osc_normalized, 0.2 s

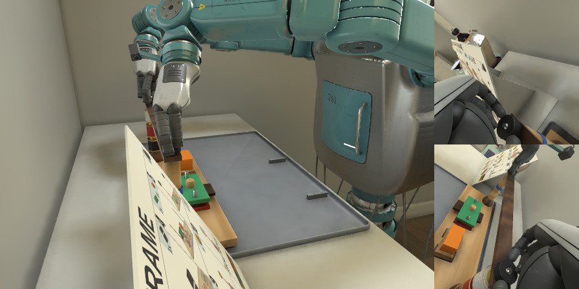R 653 -106 187, 0 1 -100, 33 94 0, 18, tips 17 24 107, 17 70 107, 6 44 74. L 649 233 190, 0 1 -100, -26 -97 -1, 17, tips 17 -24 107, 17 -70 107, 6 -44 74. Base. Camera 708 698 384, -26 -89 -37, -96 28 -1

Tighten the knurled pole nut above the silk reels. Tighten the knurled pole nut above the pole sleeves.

[0.000, 0.000, 0.000, -0.001, -0.004, 0.001, 0.63, 0.000, 0.000, 0.000, 0.000, 0.000, 0.000, 0.000, 0.000, 0.000, 0.000, 0.000, 0.000, 0.000, 0.000, 0.000, 0.64, 0.000, 0.000, 0.000, 0.000, 0.000, 0.000, 0.000, 0.000, 0.000, 0.000, 0.000, 0.000]
